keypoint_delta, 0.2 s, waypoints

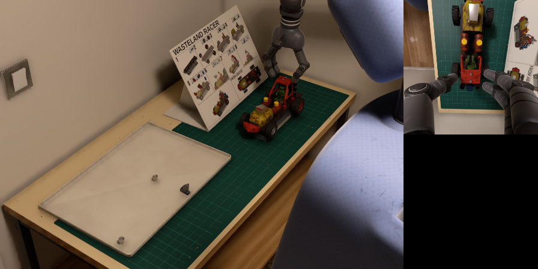R 267 986 1675, -2 100 1, -80 -2 60, 55, tips 0 -40 176, 15 38 178, -15 38 178. Base. Camera 1151, -1 59 80, 100 1 0

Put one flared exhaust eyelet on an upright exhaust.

R493496495497500503504501497t500504500i500496500m500496500 B500500500
